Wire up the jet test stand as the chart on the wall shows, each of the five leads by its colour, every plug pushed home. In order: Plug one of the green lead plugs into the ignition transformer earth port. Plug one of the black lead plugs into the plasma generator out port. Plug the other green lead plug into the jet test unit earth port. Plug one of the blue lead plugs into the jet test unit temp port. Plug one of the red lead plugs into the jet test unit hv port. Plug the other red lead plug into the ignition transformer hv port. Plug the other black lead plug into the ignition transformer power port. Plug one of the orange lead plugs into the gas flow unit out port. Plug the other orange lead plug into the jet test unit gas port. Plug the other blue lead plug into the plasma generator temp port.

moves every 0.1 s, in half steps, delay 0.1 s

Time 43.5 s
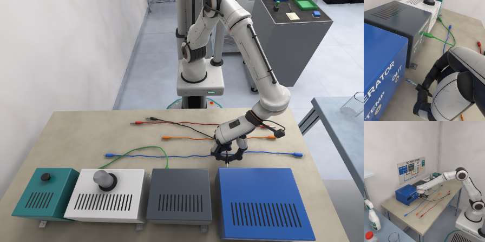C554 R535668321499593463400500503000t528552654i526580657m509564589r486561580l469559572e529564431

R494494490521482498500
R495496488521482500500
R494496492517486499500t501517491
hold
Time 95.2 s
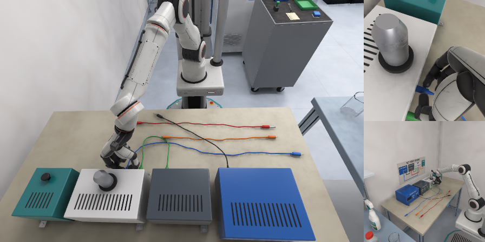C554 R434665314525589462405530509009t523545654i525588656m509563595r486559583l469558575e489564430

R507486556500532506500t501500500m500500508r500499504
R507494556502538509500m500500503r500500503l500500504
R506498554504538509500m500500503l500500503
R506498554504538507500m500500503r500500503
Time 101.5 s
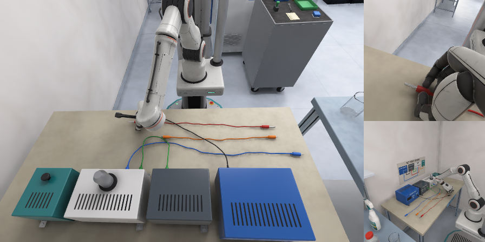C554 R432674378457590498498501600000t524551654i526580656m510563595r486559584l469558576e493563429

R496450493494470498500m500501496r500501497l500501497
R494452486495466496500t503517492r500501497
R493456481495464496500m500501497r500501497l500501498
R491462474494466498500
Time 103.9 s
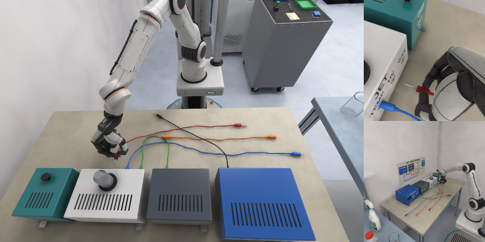C554 R421666325527589463405531503000t524551654i526580656m510564590r486560580l469559573e485562436

R500504500
hold
hold
hold
hold
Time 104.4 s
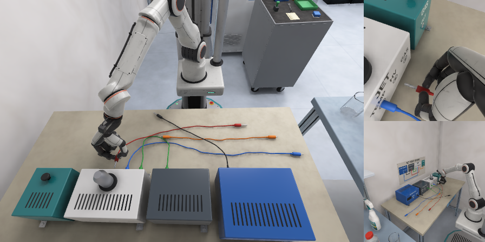C554 R421667325527588462405531503000t524551654i526580656m510564590r486560580l469559573e484562436

R503500503
hold
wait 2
R497496487506502500500
R495494474513504499500
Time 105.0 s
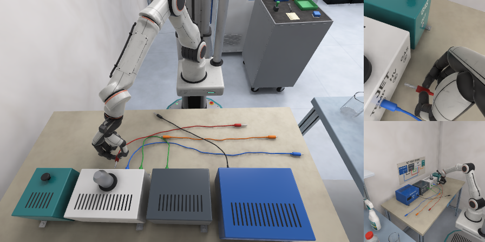C554 R421667325527588462405531504000t524551654i526580656m510564590r486560580l469559573e484563434

R496496472511502499500
R498498479506500500500
R499498481
R502496480
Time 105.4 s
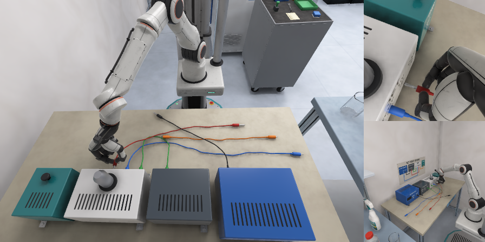C554 R420667320527591468405531507000t524551654i526580656m510564590r486560580l469559573e482567428

R501498482
R501498484
hold
R501496496
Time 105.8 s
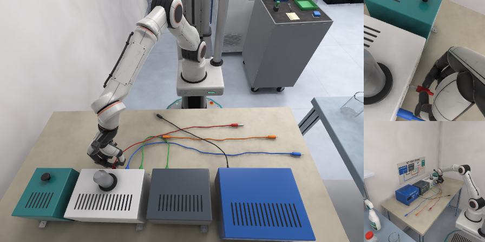C554 R420667316527591468405531507000t524552654i526580656m510564590r486560580l469559573e481569426

hold
hold
R502496492
R504496485
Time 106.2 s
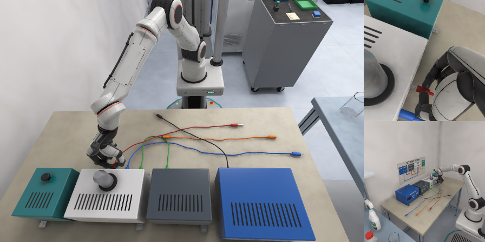C554 R420667315527591468405531507000t524552654i526580656m510564590r486560580l469559573e481569426

R506496479
R505496476
R504496472498500501500
R505498476
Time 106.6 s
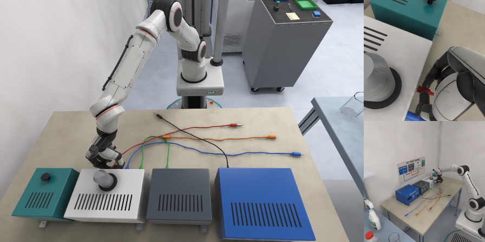C554 R420667311527591468405531508000t523552654i526580656m510564590r486560580l469559573e481571423

R505496483
hold
hold
hold
R503498497
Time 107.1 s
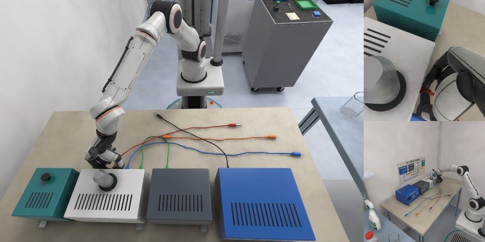C554 R420667311527591467405531508000t521552653i526580656m510564590r486560580l469559573e481572422

R503498505
R503498505
hold
hold
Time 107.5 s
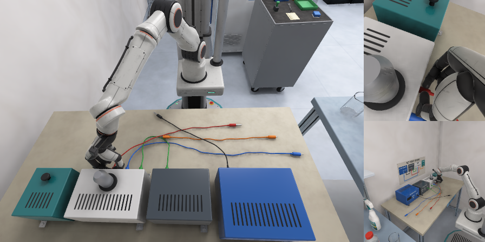C554 R420667311527591467405531507000t523552654i526580656m510564590r486560580l469559573e481571423

Rt502509496i502491496
R504498499t499500500i500499500
R502498499t500499500i500501500
R502498499t500498500i499501500
Rt501498499i500501499
R503494503t501497500i500502500
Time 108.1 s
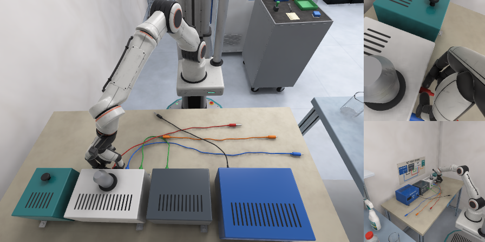C554 R420666311527591467405531507002t522550654i526582657m510564590r486560580l469559573e481571423

R503480513500496500500t501495500i499507499m500498506r500499502l501498503
R503464526500492500500t501497501i499507500m499499508r500497509l500498504
R504466551499482502500t501498501m499500508l501497508
R510482574499472504500i500501501m499500508r500499504l501499505
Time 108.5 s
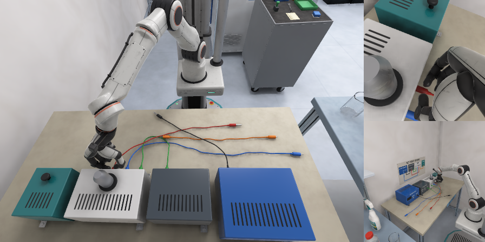C554 R421662314528591469405530503009t523545654i525589656m509563596r486558586l469557576e483566429

R525494580499466504500i500499500m500499507r500500503l501500504
R541498574499462504500m500499505r500500503l501500502
R557500564498462506500m500500503l500500502
R566500554496462505500r500500503l500500502
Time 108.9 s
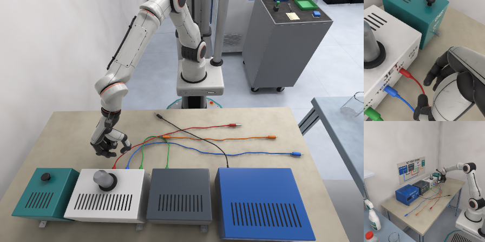C554 R427661331532592475406526477009t524545655i525590657m509562604r486557591l470556582e489557444

R575502544497462503500r500500503l500500502
R578502539498462501500
R581502531498462501500l501499501
R582502527498464501500
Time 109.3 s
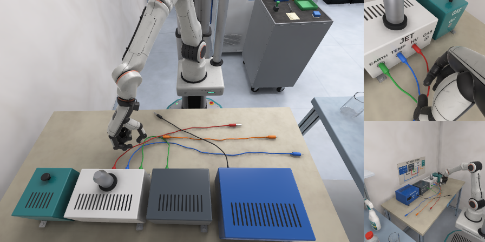C554 R444662340534592482415522451009t524545655i525590657m509562605r486557594l469556584e496552454

R584502526498462501500
R584502526496462501500
R583502523494462498500
R583502523494462498500
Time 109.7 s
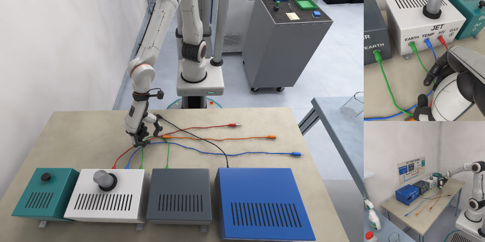C554 R461663346535593489432517429009t524545655i525590657m509562605r486557594l470555584e501550462

R585502524496462499500
R585502524496462499500
R585502524495462496500
R585502524495462496500
